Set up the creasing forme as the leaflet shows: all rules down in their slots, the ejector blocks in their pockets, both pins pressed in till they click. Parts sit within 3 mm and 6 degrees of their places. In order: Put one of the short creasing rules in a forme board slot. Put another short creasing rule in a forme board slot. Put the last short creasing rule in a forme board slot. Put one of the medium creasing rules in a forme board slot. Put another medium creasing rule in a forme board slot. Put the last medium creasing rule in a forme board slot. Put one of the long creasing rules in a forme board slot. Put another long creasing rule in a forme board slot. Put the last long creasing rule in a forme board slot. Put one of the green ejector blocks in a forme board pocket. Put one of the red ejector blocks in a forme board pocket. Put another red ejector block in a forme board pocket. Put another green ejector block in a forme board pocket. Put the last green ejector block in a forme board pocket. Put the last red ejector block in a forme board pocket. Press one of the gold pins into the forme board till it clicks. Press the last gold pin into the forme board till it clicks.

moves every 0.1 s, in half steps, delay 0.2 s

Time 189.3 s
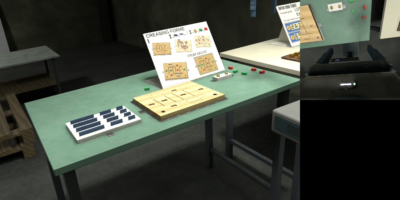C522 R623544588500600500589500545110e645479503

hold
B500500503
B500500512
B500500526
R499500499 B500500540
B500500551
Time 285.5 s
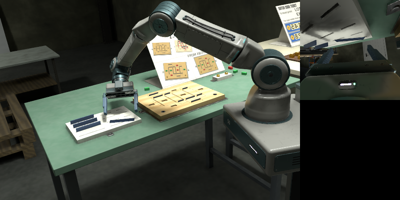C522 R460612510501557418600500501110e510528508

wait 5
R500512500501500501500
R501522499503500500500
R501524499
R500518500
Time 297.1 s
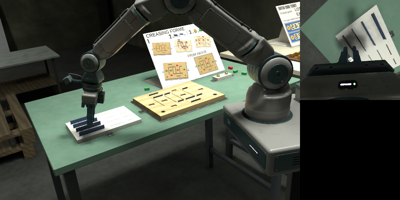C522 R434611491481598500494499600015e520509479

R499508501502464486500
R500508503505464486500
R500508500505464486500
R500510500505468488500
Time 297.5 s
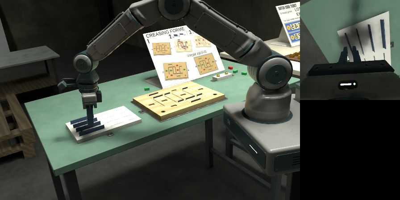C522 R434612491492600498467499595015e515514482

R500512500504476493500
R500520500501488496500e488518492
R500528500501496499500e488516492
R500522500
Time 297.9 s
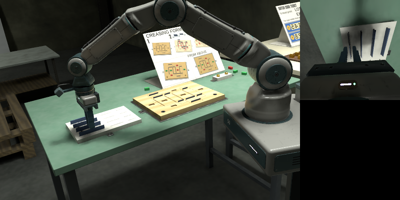C522 R434615491499600500451500587015e512518482

R500508500
hold
hold
hold
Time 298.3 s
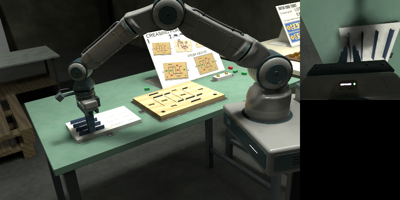C522 R433618491499600500451499587015e511519481

R500500500
hold
hold
R500500500500500500484
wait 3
R500498500
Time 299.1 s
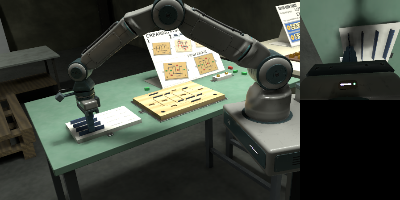C522 R433618491499600500451499587001e511519481

R500496500
R500494500
R500494500
R500494500
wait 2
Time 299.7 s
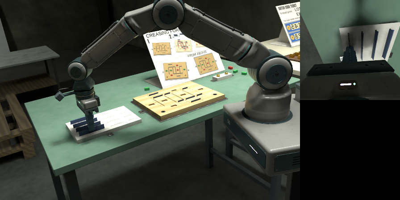C522 R433617491499600500451499587001e512519481

hold
R500484500
R501468501500502500500
R510460507500510500500
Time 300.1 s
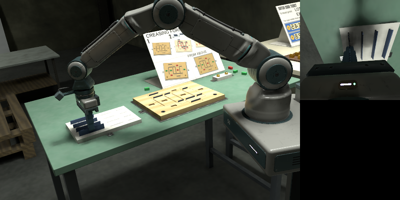C522 R433616491499600500451499587001e512518481

R522464518499520499500
R542470534500530500500
R561478549500538500500
R573482557500540500500
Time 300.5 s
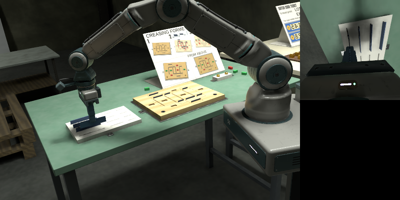C522 R438609495499600500463499593001e517512482

R576486560500540500500
R577492561501540499500
R577494561500540497500
R576494560499538499500
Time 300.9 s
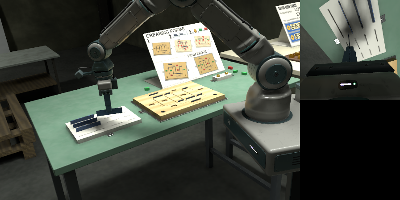C522 R454606507498600501492499600001e527502484

R576496560500538500500
R576498560500540500500
R576500560500540500500
R577500561501540499500
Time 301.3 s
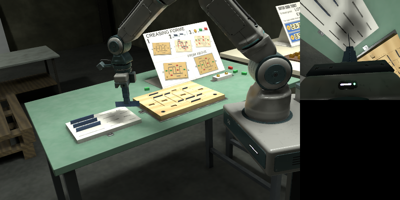C522 R471605520499600500522500598001e535495488

R577502561501538499500
R576502560500538500500
R576504560499540499500
R576508560500540500500
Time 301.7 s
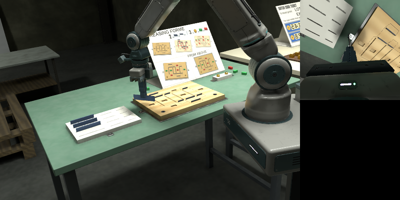C522 R487606533499600501549500587001e542491491

R574512558501540499500
R571514558500540500500
R566518553500538500500
R548522539500538500500
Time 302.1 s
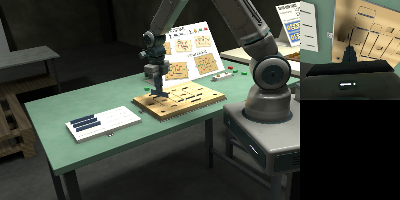C522 R503608545499600501572500569001e546490496

R531522523501536499500
R515514511501524499500
R504508504
hold
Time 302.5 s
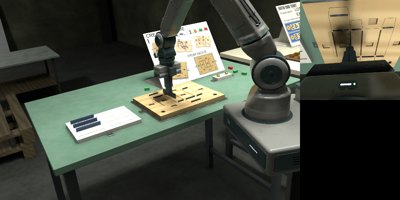C522 R511612551499600501587500550001e544491499

hold
hold
hold
hold
hold
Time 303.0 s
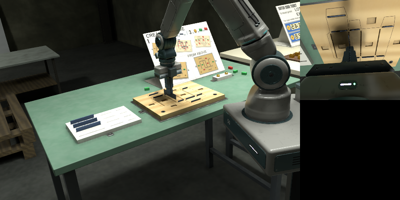C522 R511613551499600501587500549001e544491499

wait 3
R500506500
R500514500
R500516500
R500514500
R500516500e487508502
R500518500e486510503
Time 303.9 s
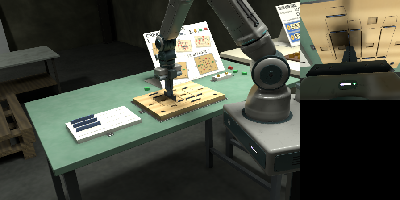C522 R511615551499600501587500549001e542492500

R500514500e490508505
R500508500500500500515e496504504
Re499502501
R500500500
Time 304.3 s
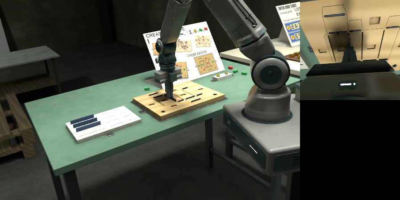C522 R511618551499600501587500549001e540494501

hold
hold
hold
hold
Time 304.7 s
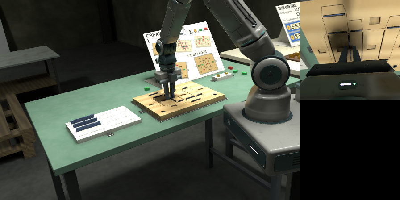C522 R511619551499600501587500549015e540494501

R497484497500496500500
R490470493500488500500
R470464480499478501500
R448468468500468500500
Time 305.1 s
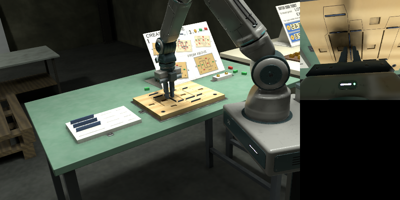C522 R510615551499600501585500553015e542493499

R433474457500462500500
R429482453500462500500
R428486454499462499500
R428490454499462499500
